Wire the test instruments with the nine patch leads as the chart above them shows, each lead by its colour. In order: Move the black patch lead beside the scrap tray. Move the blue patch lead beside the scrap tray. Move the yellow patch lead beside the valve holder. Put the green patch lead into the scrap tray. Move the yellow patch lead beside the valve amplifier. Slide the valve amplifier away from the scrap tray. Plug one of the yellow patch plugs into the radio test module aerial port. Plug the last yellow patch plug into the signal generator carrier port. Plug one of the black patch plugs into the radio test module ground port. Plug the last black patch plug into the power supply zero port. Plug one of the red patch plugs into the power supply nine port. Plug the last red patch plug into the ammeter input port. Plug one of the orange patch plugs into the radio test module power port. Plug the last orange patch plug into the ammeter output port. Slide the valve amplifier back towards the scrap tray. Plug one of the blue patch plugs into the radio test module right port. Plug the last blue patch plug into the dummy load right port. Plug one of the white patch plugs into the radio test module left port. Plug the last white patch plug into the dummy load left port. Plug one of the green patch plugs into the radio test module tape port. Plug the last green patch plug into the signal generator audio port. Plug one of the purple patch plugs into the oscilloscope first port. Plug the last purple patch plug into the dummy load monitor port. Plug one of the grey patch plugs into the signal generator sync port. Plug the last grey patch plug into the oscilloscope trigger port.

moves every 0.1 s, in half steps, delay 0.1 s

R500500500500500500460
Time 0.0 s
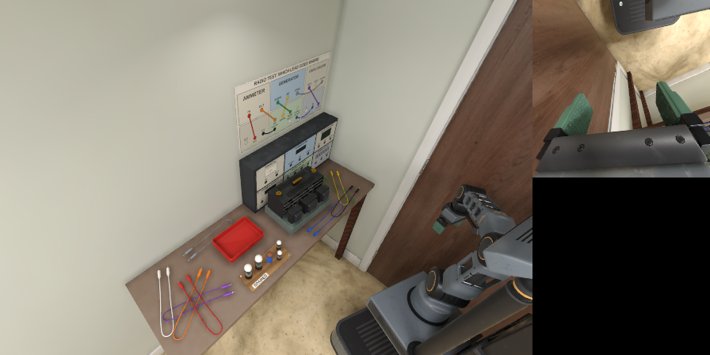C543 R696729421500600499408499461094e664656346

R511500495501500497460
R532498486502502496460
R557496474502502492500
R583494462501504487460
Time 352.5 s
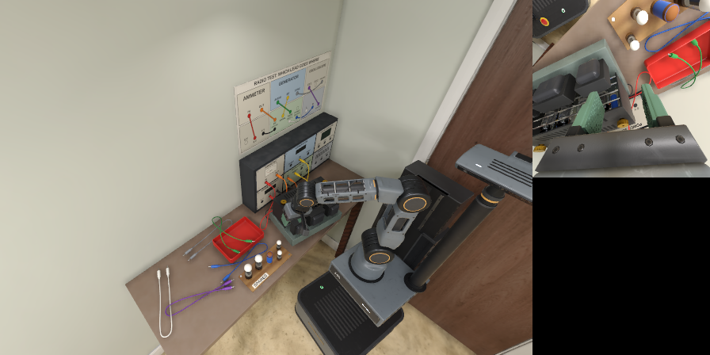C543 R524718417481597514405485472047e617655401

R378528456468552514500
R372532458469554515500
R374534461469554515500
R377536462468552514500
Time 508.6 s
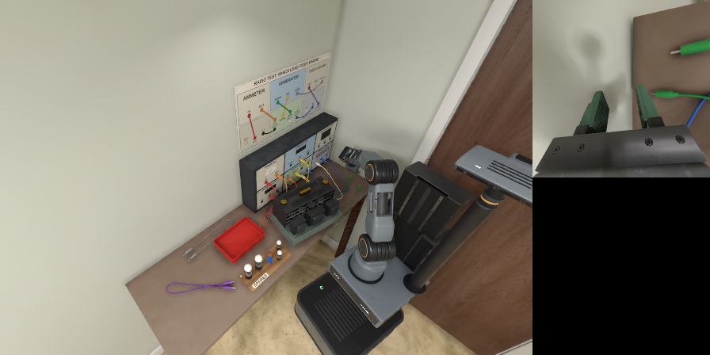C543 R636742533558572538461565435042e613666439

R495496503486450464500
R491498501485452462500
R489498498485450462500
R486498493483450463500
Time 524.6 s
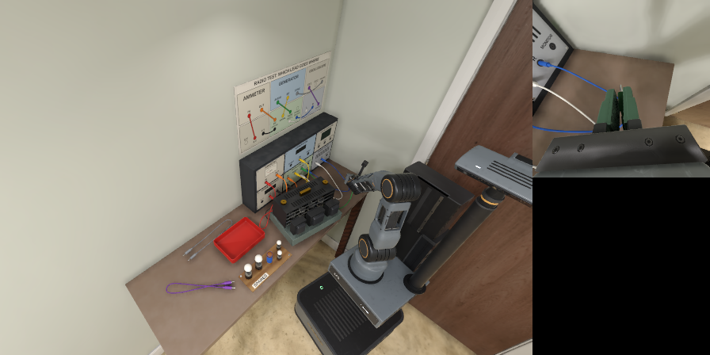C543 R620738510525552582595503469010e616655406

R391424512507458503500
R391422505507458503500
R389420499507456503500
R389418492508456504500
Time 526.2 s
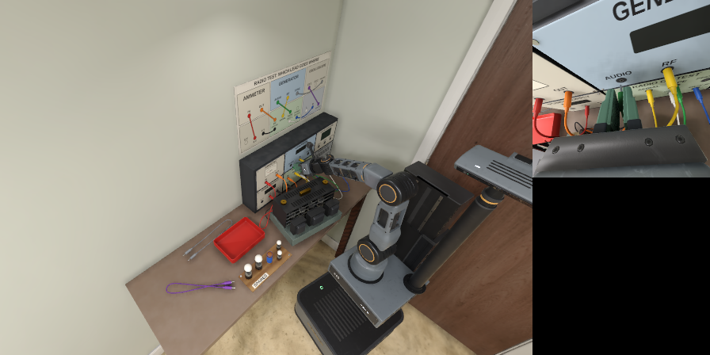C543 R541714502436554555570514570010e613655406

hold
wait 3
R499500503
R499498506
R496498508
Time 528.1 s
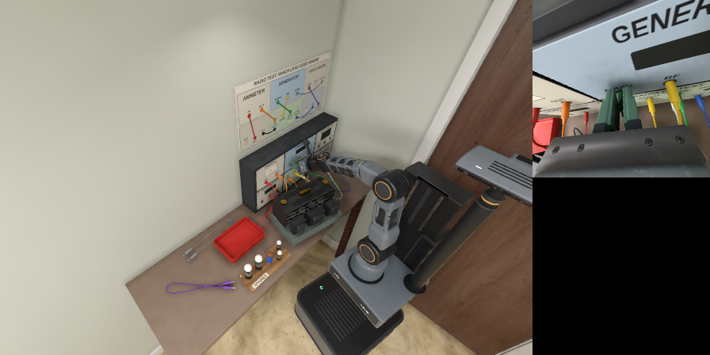C543 R537715506436555554571514570010e610656411

R484498515
hold
hold
R493498507
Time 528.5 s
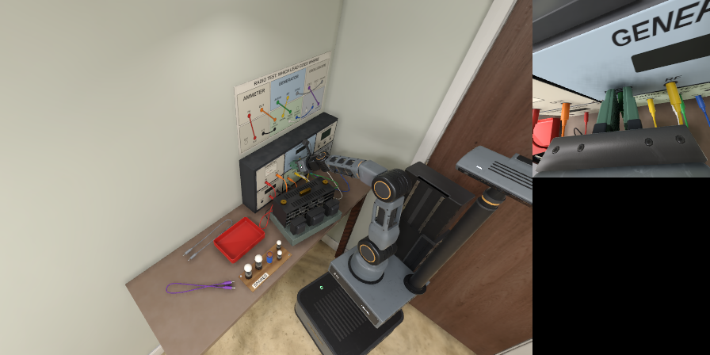C543 R537715506436555554571514570010e609656412

R498500501502500503515
R500500500
hold
hold
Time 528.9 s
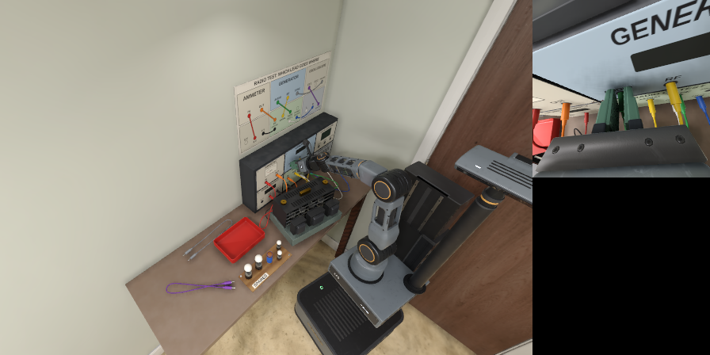C543 R537715506436554554570514570020e610656411

hold
hold
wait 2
R502498496500502500517
R511486491501504502500
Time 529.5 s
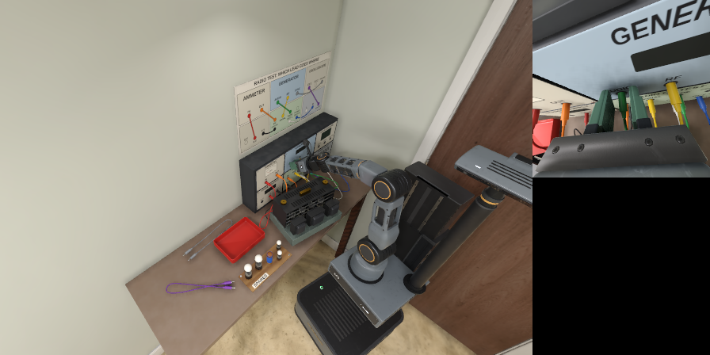C543 R537715506436554554571514569025e610656411

R520474487501508504500
R524468489500520512500
R521470491499534520500
R515472490495542525500
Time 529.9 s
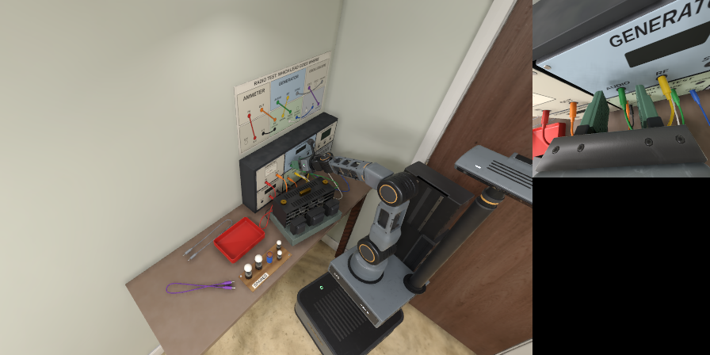C543 R542709504440549563578520559042e614655404

R511474488493544529500
R506476484489546531500
R503480479488546532500
R501482473483548533500
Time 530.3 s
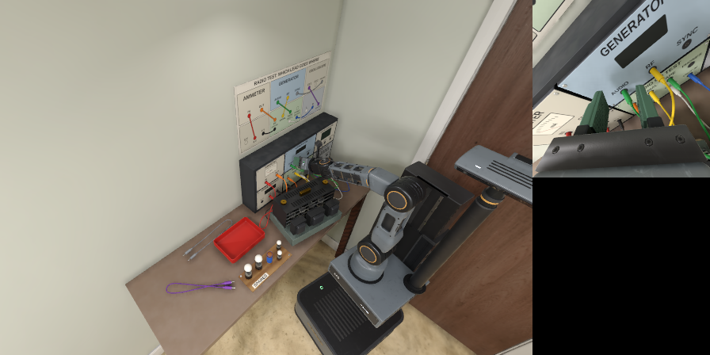C543 R543704500454542578586542529042e617655399

R497484471479548533500
R495488470478546531500
R495488470478546531500
R495488467475548531500
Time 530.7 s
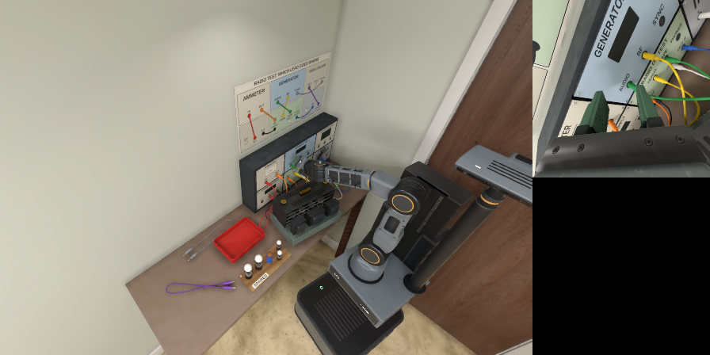C543 R542701494472545585577563492042e619655398

R496488464472548530500
R496490464471548529500
R496488464471546529500
R495488463473546528500
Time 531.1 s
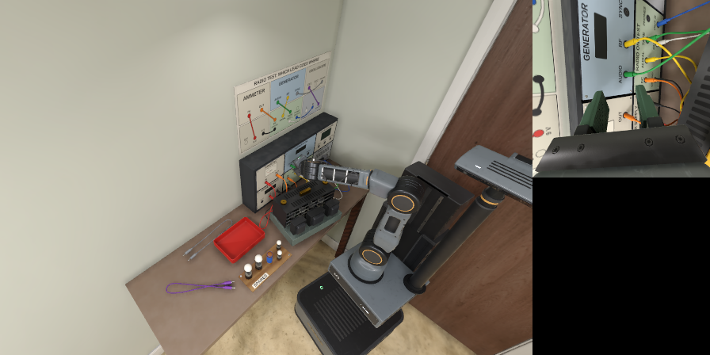C543 R542698486490558581553572455042e617655400

R495486460472546526500
R494488461470544524500
R494490466474540522500
R497492473480530518500
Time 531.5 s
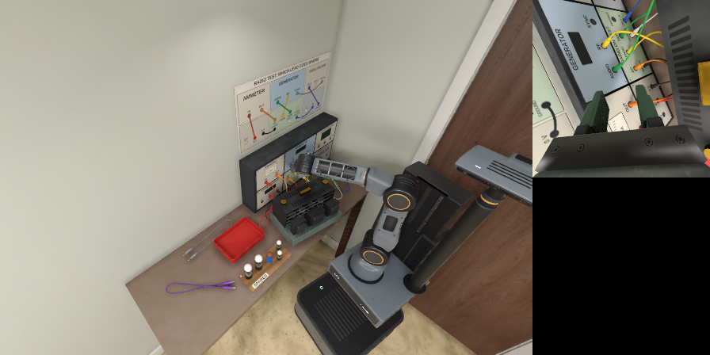C543 R540696478502572569521567429042e613655402

R498494482486520512500
R500496493492510506500
hold
hold
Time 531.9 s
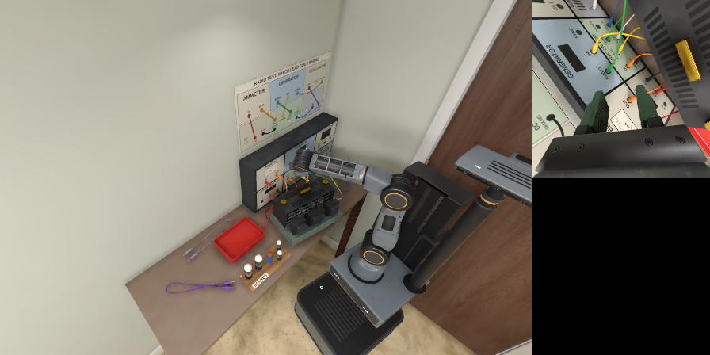C543 R540695476505577564510563423042e612655402

R500500500
hold
B506500501
B515500503
B527500505
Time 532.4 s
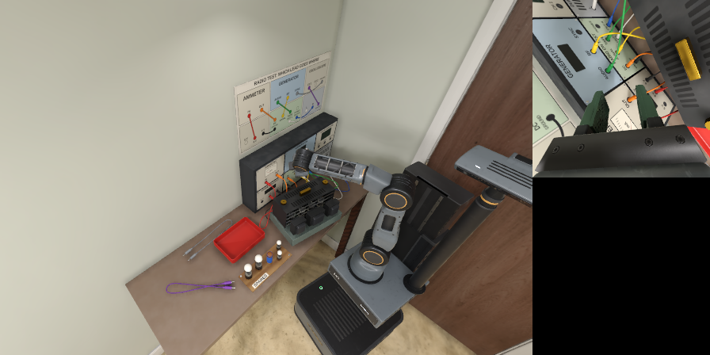C543 R538695474504577564510563423042e610655401

B537500508
B547501511
B555501513
B562501512
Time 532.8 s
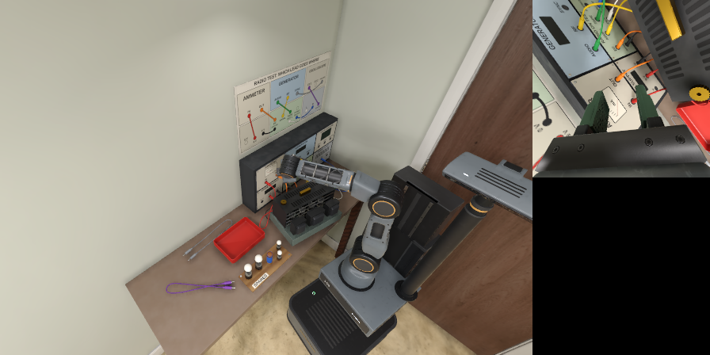C543 R523695464503577564512563423042e599655394

B566501511
B569501513
B569501513
B569501512
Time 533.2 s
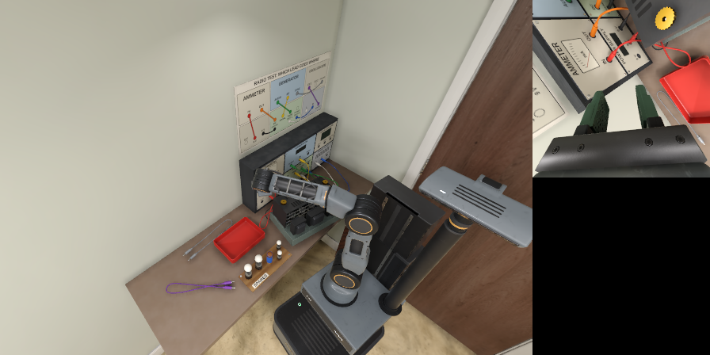C543 R495695442500577564516563424042e571655374

B565501512
B560501510
B554501509
B546500507
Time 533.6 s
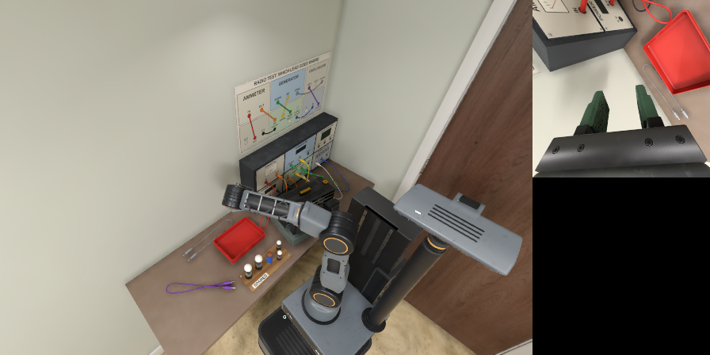C543 R474695426499577564518563425042e555655361

B536500506
B526500505
B514500504
hold
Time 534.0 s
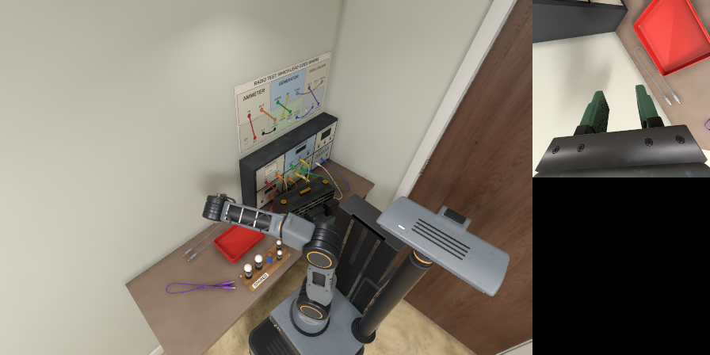C543 R461695415498577564519563425042e541655350

hold
hold
hold
hold
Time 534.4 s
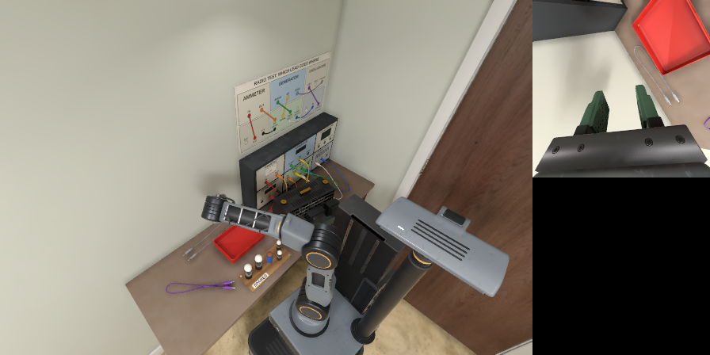C543 R462695415497577564519563425042e541655350

R500518486494504492500
R500540467487508484500
R499566443481514474500
R501584425477520465500
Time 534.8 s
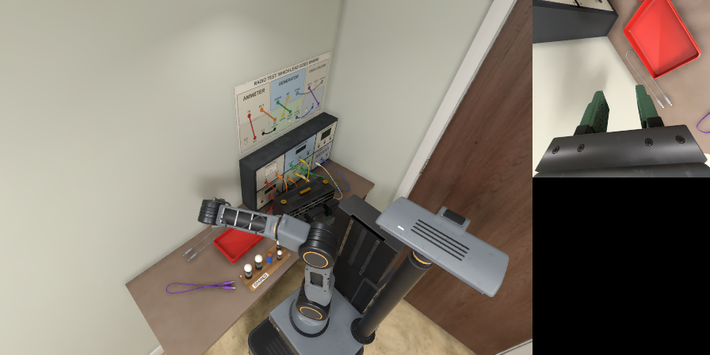C543 R462702409509581558521555419042e537656352

R500596413472524458500
R502600408470524455500
R504602404472526454500
R504600404472526454500
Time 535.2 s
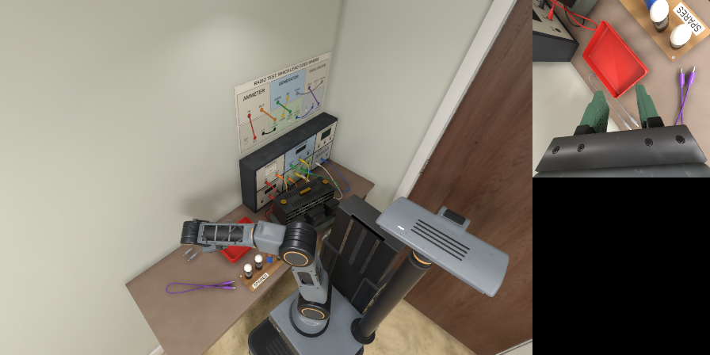C543 R462722390543582537519532407042e521660354

R504600404471526452500
R505600410472526454500
R516598430475526454500
R524590453480526458500
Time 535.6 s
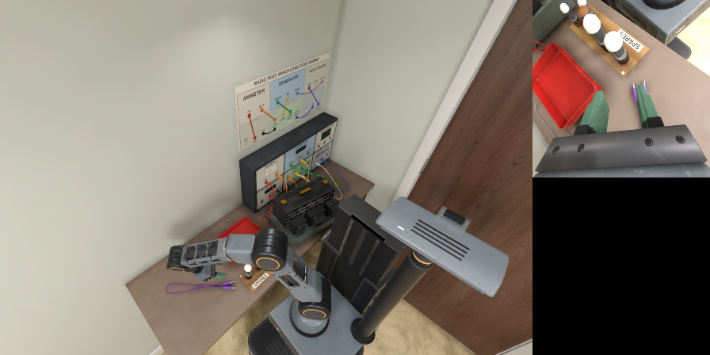C543 R464743372573567512508509401042e502669355

R523566477485522469500
R515542490490518481500
R506520498494510492500
hold
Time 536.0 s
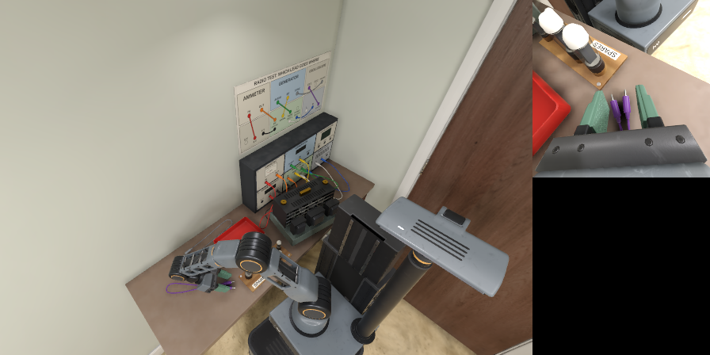C543 R467753369584555497497500400042e494676357

R500500500
R500500500500500500500
R500500500500500500478
R499504496
R498506494500502500500
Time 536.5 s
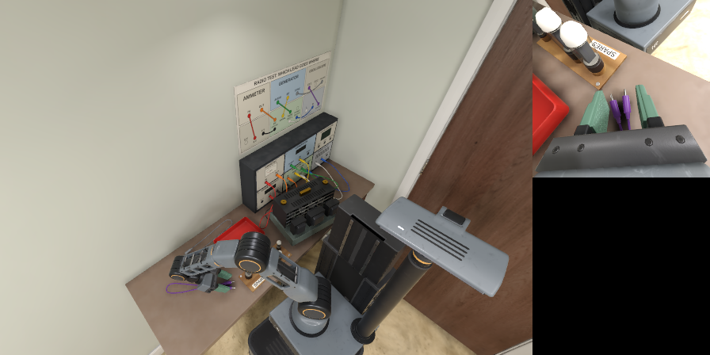C543 R467753369584555497496500400042e493676358

R497508492
R498506494
hold
R500504500
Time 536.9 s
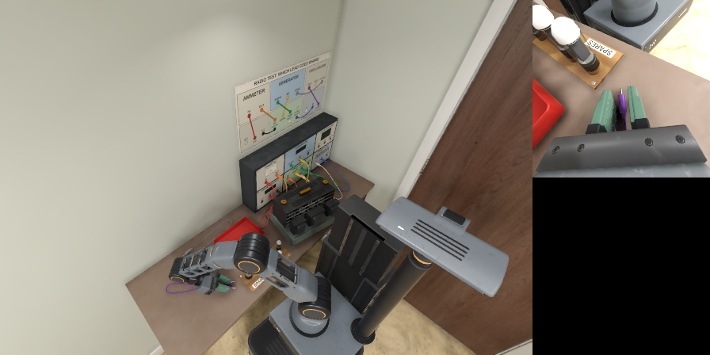C543 R467755368584554496495500400020e493677358

R500508500
R500510500
R500500500
hold
